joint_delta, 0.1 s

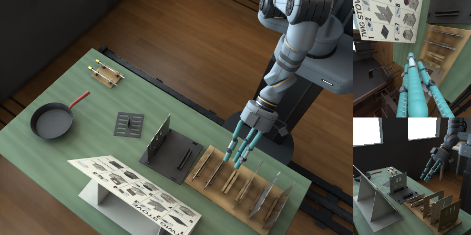R joints 80 -110 44 134 42 -49 51, 525 -18 984, 70 2 -72, -43 -79 -44, 32. Torso joints 867. Base. Camera 970 25 1960, -42 -25 -87, -57 82 3

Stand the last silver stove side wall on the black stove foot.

R439449512469631514541500
